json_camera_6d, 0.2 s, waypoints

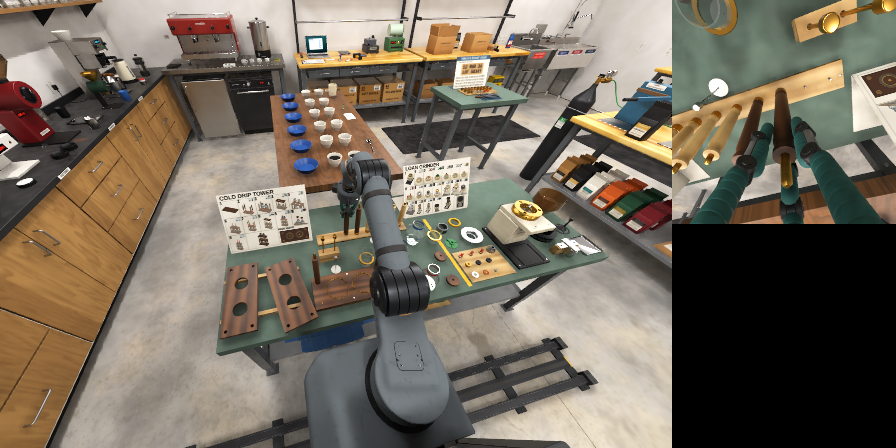R 52 -51 1075, -2 50 87, -79 52 -32, 29. Base. Camera 947, 0 -68 -73
{"arm": {"position": [0.052, -0.051, 1.075], "rotation": [0.606, 0.695, -0.386, -0.795, 0.517, -0.317], "gripper": 0.029}, "base": [0.000, 0.000, 0.000]}

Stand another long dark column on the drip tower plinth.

{"arm": {"position": [0.051, 0.012, 1.000], "rotation": [0.607, 0.690, -0.394, -0.794, 0.514, -0.323], "gripper": 0.015}, "base": [0.000, 0.000, 0.000]}
